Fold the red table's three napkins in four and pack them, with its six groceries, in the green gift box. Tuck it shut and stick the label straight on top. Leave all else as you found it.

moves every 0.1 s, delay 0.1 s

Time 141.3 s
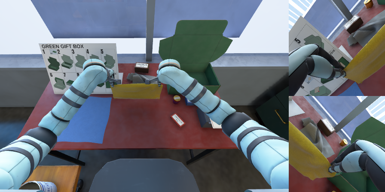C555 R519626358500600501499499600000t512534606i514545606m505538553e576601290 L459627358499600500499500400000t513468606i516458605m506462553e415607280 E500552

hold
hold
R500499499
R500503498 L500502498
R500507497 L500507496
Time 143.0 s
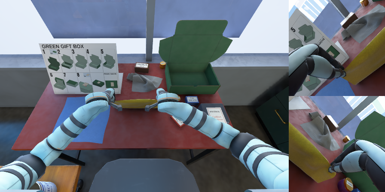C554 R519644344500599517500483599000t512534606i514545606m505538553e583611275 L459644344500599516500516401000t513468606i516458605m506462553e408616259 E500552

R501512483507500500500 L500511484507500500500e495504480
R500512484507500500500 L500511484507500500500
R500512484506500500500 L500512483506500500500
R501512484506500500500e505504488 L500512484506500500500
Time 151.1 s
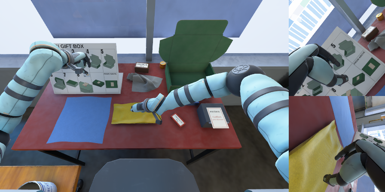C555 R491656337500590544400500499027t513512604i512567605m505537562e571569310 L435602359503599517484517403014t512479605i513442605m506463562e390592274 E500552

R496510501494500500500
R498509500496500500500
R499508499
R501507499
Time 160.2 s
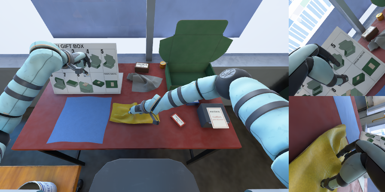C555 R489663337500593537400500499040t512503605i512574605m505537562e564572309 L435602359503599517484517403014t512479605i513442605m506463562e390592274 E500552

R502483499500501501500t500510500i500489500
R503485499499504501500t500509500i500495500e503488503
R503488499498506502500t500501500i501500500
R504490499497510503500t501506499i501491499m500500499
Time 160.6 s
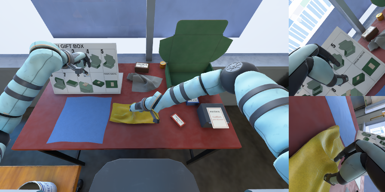C555 R490657337500593536400499503020t512516605i512561605m505537562e566567311 L435602359503599517484517403014t512479605i513442605m506463562e390592274 E500552

R506491498496513503500t501500500i500498500m499500500
R508491497495514503500t500504500i500498500
R510493496495514503500t501516496i501488496m500500499
R511493495496513503500t500502500i500501500m500500501
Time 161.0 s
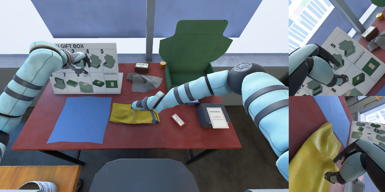C555 R492653336503595530403496523017t513518604i513558605m505537562e571567310 L435602359503599517484517403014t512479605i513442605m506463562e390592274 E500552

R512493494496513504500t500505499i500496499m501500500
R514494493496514504500t499494501i499508502m500500501
R516495493496514503500t500496501
R517495492496514503500
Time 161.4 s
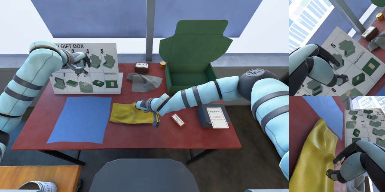C555 R497651333503597524409493540009t513524604i513554604m505537562e579571307 L435602359503599517484517403014t512479605i513442605m506463562e390592274 E500552

R518495491496513503500
R520496490495513503500e519503491
R521496490495514503500e520503490
R523497489496514503500e521505487
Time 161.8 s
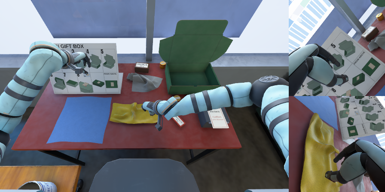C555 R506650329502599515421492561015t513520604i513559605m505537562e588573303 L435602359503599517484517403014t512479605i513442605m506463562e390593274 E500552

R523498489496513503500e521505487
R519498490497511503500e517504489
R513499492498508502500e512503492
R507498496e506501495
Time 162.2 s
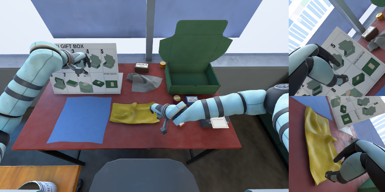C555 R514649325500599510433493574015t513520604i513559605m505537562e597575298 L435602359503599517484517403014t512479605i513442605m506463562e390593275 E500552

R503499499499501500500
R500499499
hold
Rt500502500i500498500 L501500498t500499499i500501500
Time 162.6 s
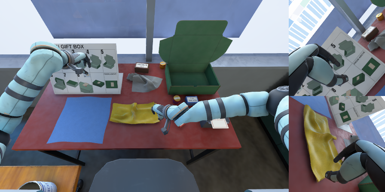C554 R516650325500600508436493576015t513520604i513559605m505537562e598576296 L435602359503599517484517403014t512479605i513442605m506463562e390593275 E500552

R501499499500502500500t500506499i500496499m500500499 L504506495500501500500t500495499i500503500
R501500499499504500500t500502500i500499500m500499500 L508513491499501500500t500499500i500501500
R501501498498506501500t500506499i500495499m500500499 L511521486498501501500t500497500i500502500
R501501499498509501500t501511497i502490497m500500498 L514528482497501501500t500502500i500500501
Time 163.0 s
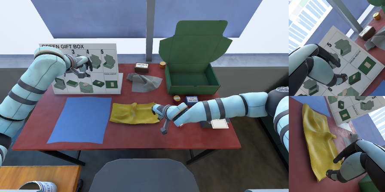C554 R516650324500600507439494579011t513523604i513556605m505536562e598577296 L437607357503599516483516403011t513477604i513444605m506463562e390594273 E500552

R501501499498510500500t500501500i500499500m500501500 L515531481497501500500i500500501
R500502498498509500500t500495501i500503501m500500501 L514531481497501500500t500502500i500499500
R500502498498509500500t499492502 L513530481497501501500i500500499
R501502499497510500500 L513529481497501501500
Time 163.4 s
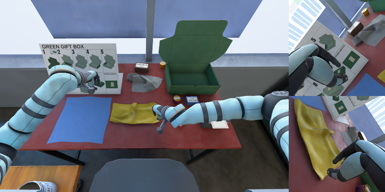C554 R516651324500600504449496586006t513527604i513553604m505537562e597580295 L443619350502599511481512402012t512478604i513443606m506463562e393601267 E500552

R501503499498509500500 L512528481497501501500
R501503498498509500500 L511528481497501500500
R501503498499508500500e496506500 L511529480498501500500
R500504498500507500500 L512529479498500501500
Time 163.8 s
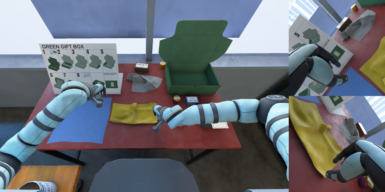C554 R516653324500600500464500593012t513522605i513556605m505537562e595584294 L448634340501600507480507402012t512478604i513444605m506463562e395607261 E500552

R500505498501507500500 L512529478498500500500
R501505498500508500500 L511529478498500500500
R501505498500508500500 L510528479498500501500
R500506497500507500500 L508526481498500501500
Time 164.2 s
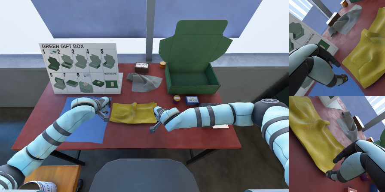C554 R516655323500600500475500597012t513522605i513556605m505537562e593587293 L453648331501600504480504402012t512478604i513444605m506463562e399612253 E500552

R500507498500507500500 L506523485498500500500
R501507499501507500500 L505520489498500500500
R500507499 L503516494
R500507499500502500500 L501514497
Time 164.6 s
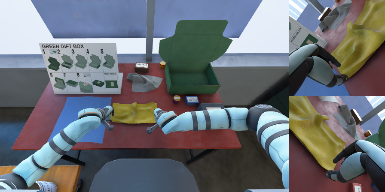C554 R516659323500600500484500599012t513522605i513556605m505537562e591592291 L456658325500600501480501402012t512478604i513444605m506463562e401616247 E500552

R501508499 L500512499
R500508499e497501500 L500509499
R500506499 L500505499
R500504499 L500503499
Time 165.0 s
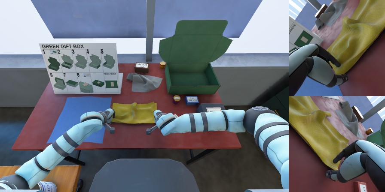C554 R516663323500600500486500599012t513522605i513556605m505537562e590594291 L456664325500600501479501402012t512478604i513444605m506463562e402617246 E500552

R500502499
hold
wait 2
Rt500505500i499498500 Lt500497500i500502500
Rt500506500i500496500 Lt500495500i500503500
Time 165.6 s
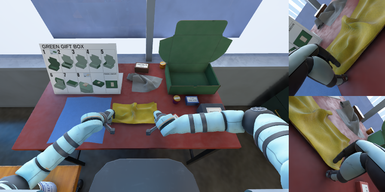C554 R516664323500600500486500599012t513522605i513556605m505537562e589595291 L456665325500600501479501402012t512478604i513444605m506463562e402617246 E500552

Rt500506500 Li500503500
Rt500506500i500496500 Lt500496500i500503500
Rt500505500i500496500 Lt500496500i500504500
Rt500505500i500496500
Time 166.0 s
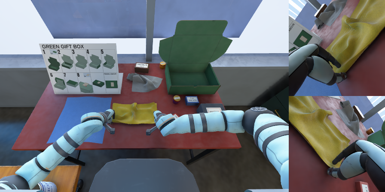C554 R516664323500600500486500599003t513529605i513552605m505537562e589594291 L456665325500600501479501402006t513473604i513447605m506463562e402617246 E500552

Rt500505500i501495500 Lt500496500i500504500
Rt500505500i501495500 Lt500496500i500504500
Rt500506500i501495500 Lt500496500i500504500
Rt500506500i500495500 Lt500496500i500504500
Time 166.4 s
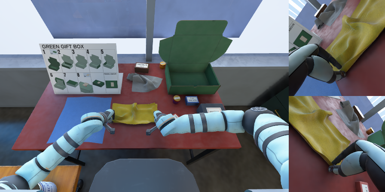C554 R516664323500600500486500599000t513534605i514547606m505537562e589594291 L456665325500600501479501402000t513469604i513451605m506463562e402617246 E500552

Rt500507499i501494499 Lt500496500i501505500
Ri501493499 Lt500495500i501505500
Rt501508498i501495498 Lt500494500i501506499
Rt501512497i501490497m500500499 Lt500493499i501507498
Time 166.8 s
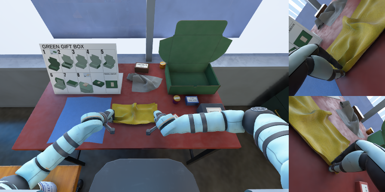C554 R516664323500600500486500599000t512535606i514546606m505537562e589594291 L456664325500600501479501402000t512467605i514453606m506463562e402617246 E500552

Rt501516495i502488496m500500497 Lt500493499i500504499
Lt501492497i501508497m500500499
Rm500500497 Lt501488496i502512496m500500497
Rm500500497 Li502513496
Lm500500497
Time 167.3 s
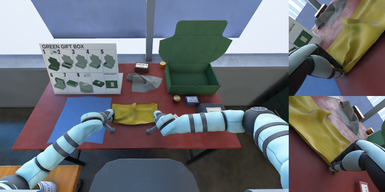C554 R516664323500600500486500599000t513535606i514547606m505537559e589594291 L456664325500600501479501402000t512466606i513454606m506463561e402617246 E500552

Rm500500497 Lm500500497
Lt501487496i502512496
Rm500500497 Lm500500497
hold
R500498500m500500498 L500498499m500500498
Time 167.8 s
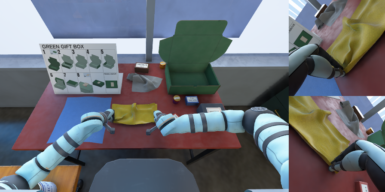C554 R516664323500600500486500599000t513535606i514547606m505537556e589594291 L456664325500600501479501402000t512467606i514455606m506463558e402617246 E500552

R501494500m500500498 L500494500500499500500m500500498
R501488501500501500500m500500498 L501488501500498500500m500500498
R501481503500502500500 L502481502500496500500m500500498
R501477504500502500500 L501478503500496500500m500499498
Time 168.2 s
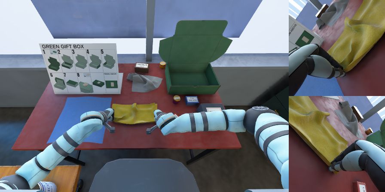C554 R516662324500600500486500599000t513535606i514547606m505537554e590593291 L456662326500600501481501402000t512467606i514455606m506463555e403617246 E500552

R501477505500502500500e503490506 L501477505500496500500
R502478507501503500500e502489507 L501478507500496500500
R501479509 L502479508500497500500
R501479510500502500500 L502479510500497500500
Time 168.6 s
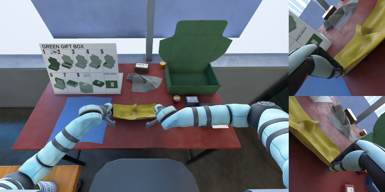C554 R517652326500600500490500599000t513535606i514547606m505537553e591589293 L456653328500600501487501401000t512467606i514455606m506462553e405617249 E500552

R502479512500502500500 L502479511500497500500
R502480514500502500500 L501479513500497501500
R502480515500502500500 L501480514500497501500
R502481515500503500500 L501481515500497500500
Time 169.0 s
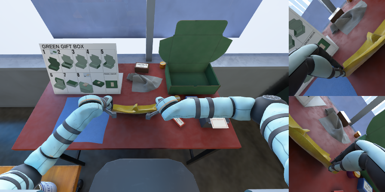C554 R517644332500600500493500600000t513535606i514547606m505537553e592585296 L457644333500600500492500400000t512467606i514455606m506462553e408617255 E500552

R501481517 L502482516500497500500
R501482517500502500500 L501482517500497500500
R501483517500502500500e497487508 L501483517500497500500
R501485517500502500500e496487508 L501485517501498500500
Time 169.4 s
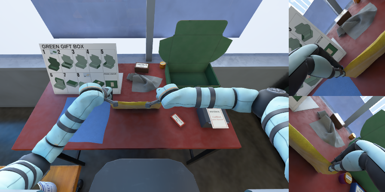C554 R518636340500600500496500600000t513535606i514547606m505537553e591580299 L457636341500600500496500400000t512467606i514455606m506462553e412616263 E500552

R501487518501502500500 L501487516501498500500
R501488518501502500500 L501488516500498500500
R501489518 L501488517
R501489519 L501489518
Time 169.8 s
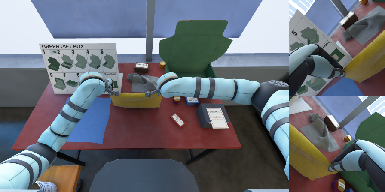C554 R519631348500600500499500600000t513535606i514547606m505537553e590575301 L458631349500600500500500400000t512467606i514455606m506462553e415614270 E500552

R501490520 L501490518e502490518
R501491520 L501491519e501489518
R501492521 L500492520
R501493520 L500493519501500500500
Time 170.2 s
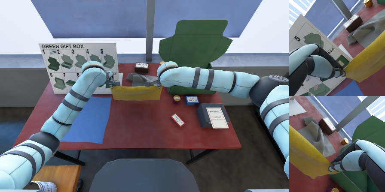C555 R519627357500600500500500600000t513535606i514547606m505537553e587572303 L458627357500600500500500400000t512467606i514455606m506462553e417609278 E500552

R501494516 L501494514
R500496511 L501496509
R500497505 L500497504
hold
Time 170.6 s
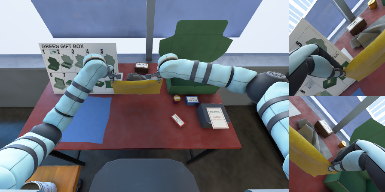C555 R519625364500600500499500600000t513535606i514547606m505537553e585571305 L458625364500600500500500400000t512467606i514455606m506462553e419606283 E500552

hold
hold
hold
hold
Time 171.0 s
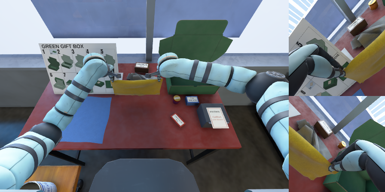C555 R519625365500600500499500600000t513535606i514547606m505537553e585571305 L458625365500600501500501400000t512467606i514455606m506462553e419606283 E500552

hold
hold
R500499497 L500499497
R500499491 L500499491
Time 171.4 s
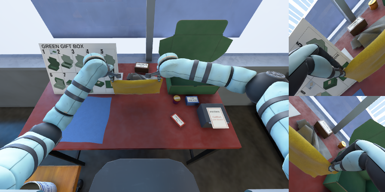C555 R519625365500600500499500600000t513535606i515547606m505537553e585571305 L458625365500600501500501400000t512467606i514455606m506462553e419606283 E500552

R500498483 L500498484
R500499474 L500499475
R501500469e510500496 L500499469
R501499468 L500500467
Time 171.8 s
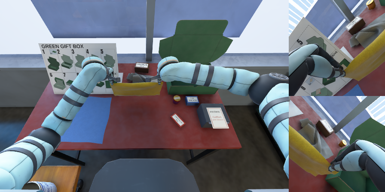C555 R519625358500600501499499600000t513535606i515547606m505537553e588572303 L458625358500600501500501400000t512467606i514455606m506462553e417609278 E500552

R500500468 L500500469
R500501471 L500500471
R500501473 L501501473
R500501474 L501501475
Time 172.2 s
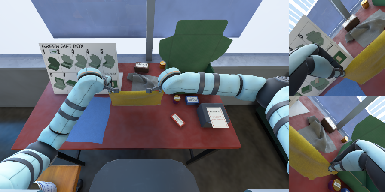C555 R519626345500600501500499600000t513535606i515547606m505537553e592573302 L458626345500600501500501400000t512467606i514455606m506462553e415614269 E500552

R500501475 L500501476
R500501476 L500502476e496505484
R500502476 L500502476e496504484
R500502478 L500502477e497504484
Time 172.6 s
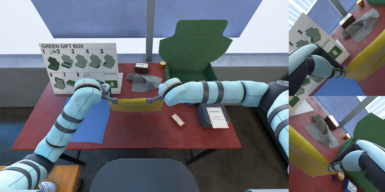C555 R519627334500600501499499600000t513535606i515547606m505537553e593575300 L458627334500600501500501400000t512467606i514455606m506462553e414618261 E500552

R500503480 L500503479
R500504484 L500504484
R500505488 L500504489
R500507495 L500507495
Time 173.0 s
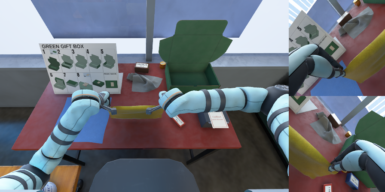C554 R519629326500600501500499600000t513535606i515547606m505537553e594578298 L458629326500600501500501400000t512467606i514455606m506462553e413619255 E500552

R500510501 L500510501
R500513504499500500500 L500513505499500500500
R501514507 L500514507
R500513510498500500500 L500513510498500500500
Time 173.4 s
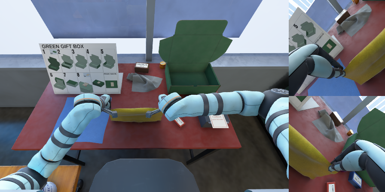C554 R519634326500600500500500600000t513535606i515547606m505537553e594580297 L458634326500600500500500400000t512467606i514455606m506462553e411619253 E500552

R500511512496500500500e496497503 L500511512496500500500
R500510515495500500500 L501510515495500500500
R500510518495500500500 L501511517496500500500
R500511518496500500500 L500511517496500500500
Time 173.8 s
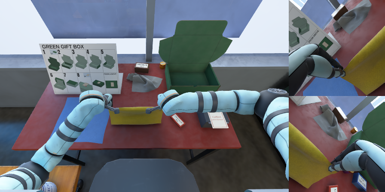C554 R519640332500600494500506600000t513535606i515547606m505537553e592581298 L458640332500600494500494400000t512467606i514455606m506462553e412618257 E500552

R500510516496500501500 L500510517496500499500
R500510515496500501500 L500511516495500500500
R500511515495500500500 L500511515495500500500
R500512515495500500500 L500511514495500500500
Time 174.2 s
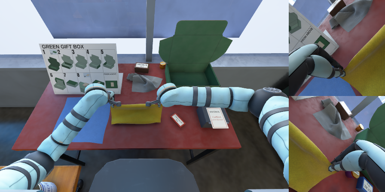C554 R519645339500599487500513599000t513535606i514547606m505537553e589581299 L458646339500599487500487401000t512467606i514455606m506462553e415617264 E500552

R500512515495500500500 L500511515496500500500
R500511515495500500500 L500512515496500500500
R500511514496500500500 L500511514495500500500
R500511514496500500500 L501511515495500500500
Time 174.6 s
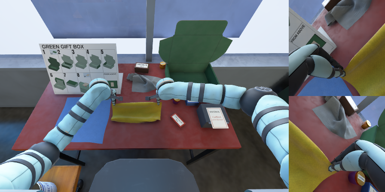C554 R519651346500598479500521598000t513535606i515547606m505537553e584582301 L458651346500598479500479402000t512467606i514455606m506462553e418614270 E500552

R500511515495500500500 L501511515495500500500
R500511515495500500500 L500511515495500500500
R500511516495500500500 L500510515495500500500
R500510516495500500500 L500510515495500500500
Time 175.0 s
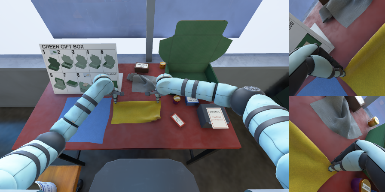C554 R519657353500596471500529596000t513536606i515547606m505537553e578584302 L458657353500596471500471404000t512467606i514455606m506462553e422611278 E500552

R500510515495500500500 L500510515496500500500
R500508512496500500500 L500508512497500500500
R500505508498500500500 L500505508497500500500
R501501503 L500501504
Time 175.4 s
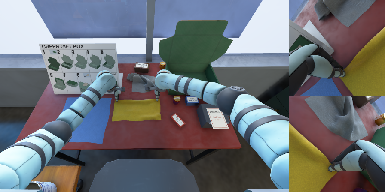C555 R519662359500593463500537593000t513536606i515547606m505537553e568585303 L458662359500593464500464407000t512467606i514455606m506462553e427606285 E500552

R501499500
hold
hold
hold
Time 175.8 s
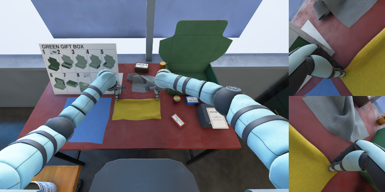C555 R519663360501593463499537593000t513536606i515547606m505537553e566585303 L458663360500593463500463407000t512467606i514455606m506462553e428605287 E500552

hold
Rt501512496i501489496 Lt501489497i501509497m500501501
R500498499t500502498i499497498m500500503 Lt501498498i500501499m500501504
Rt500491500i498508500m500498505 Lt501507499i499489501m500501508
Rt500487499i498510499m500498507 Lt501511498i499486500
Rt500485499i499511499m500500503 Lt500512499i498483500m500500505
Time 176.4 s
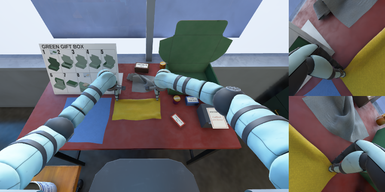C555 R519663360501593463499537593000t512534605i513548606m505537556e566585303 L458663360500593463500463407000t512468605i514456606m506463556e428605287 E500552

Rt500491499i500506499m500500502 Lt500507500i499490499m500500503
Ri500502500m500500502 Li500498499
Rm500500502
R500497499m500500502
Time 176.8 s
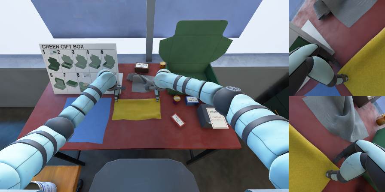C555 R519663361501593463499537593012t512522604i513557605m505536560e566585303 L458663360500593463500463407013t513478605i512442606m506463562e428605287 E500552

L501497500
R501497500m500501501
R501497500t500501500m500501501 L500497500
R500497500 L500496500
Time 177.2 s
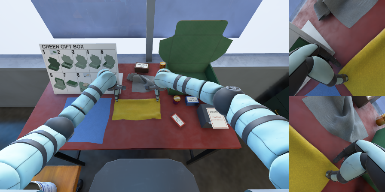C555 R519662361500593463499537593013t513521604i513557606m505536562e566585303 L458662361500593463500463407012t513478605i513443606m506463562e428605288 E500552

R500497500
hold
hold
R501489497501498500500t500497500i500502500 L500489498502502500500t500501500i500499500
R501480496503496501500t500491500i500508500 L500480498504504500500t500507500i500493500
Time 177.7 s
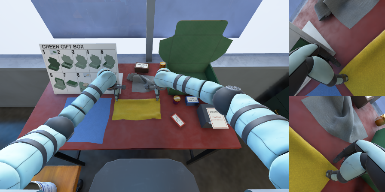C555 R519662361501593463499537593012t513522604i513557606m505537562e566585304 L458662361500593463500463407012t513478605i513443606m506463562e428605288 E500552

R501477494505493501500t500487500i500512500e521489503 L501478496505507499500t500512500i500488500
R500479492506491501500 L502479496505509499500t500512500
R499486489505488502500 L504486497505512499500
R498493488504485502500 L505493497505515498500
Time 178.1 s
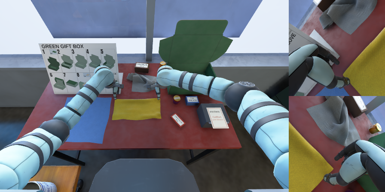C555 R519653359503595470490530595028t513512604i513567606m505537562e575580304 L459653360497595469490469405026t513487605i513433606m506463562e424606285 E500552

R496497487504484502500 L506497497505516497500
R494498485504484502500i500501500 L507497498504516498500
R492498484504484502500 L509497498504516498500
R491498484504484503500 L510498498504516498500
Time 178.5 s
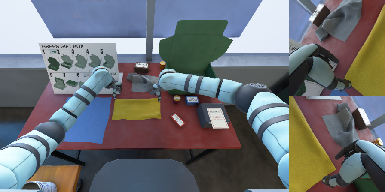C555 R518652355506597477470524592031t513509604i513569606m505537562e581581302 L461652360494597477470476408031t513491605i513431606m506463562e421606284 E500552

R491498483504484503500 L510498497504516497500
R490498483504484502500 L511498498505516497500
R489498483504483502500 L511498498505516498500
R489498483504484503500 L511498498504516498500
